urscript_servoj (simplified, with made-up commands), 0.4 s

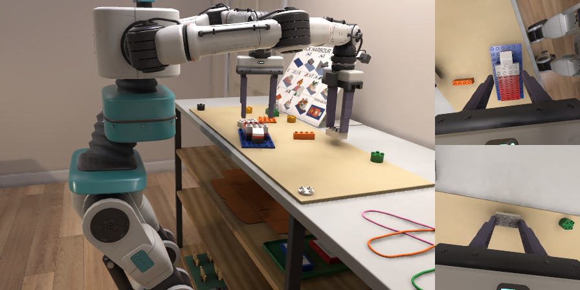R joints 98 18 -101 56 101 -87 34, 603 -159 923, 0 0 -100, 4 -100 0, 56. L joints 102 -1 -92 88 102 -88 -15, 380 -80 954, 0 1 -100, -97 24 0, 69. Torso joints 329. Base. Camera -67 -1140 1204, 28 91 -29, 96 -29 1
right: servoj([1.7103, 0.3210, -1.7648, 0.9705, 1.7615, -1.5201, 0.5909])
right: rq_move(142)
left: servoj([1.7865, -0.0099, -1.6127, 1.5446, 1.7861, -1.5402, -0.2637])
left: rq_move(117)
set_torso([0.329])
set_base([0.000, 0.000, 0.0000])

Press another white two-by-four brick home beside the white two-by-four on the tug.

right: servoj([1.8191, 0.4428, -1.7230, 1.4437, 1.7974, -1.5566, 0.4273])
right: rq_move(164)
left: servoj([1.8369, 0.2970, -1.6418, 1.7036, 1.8290, -1.5468, 0.1004])
left: rq_move(164)
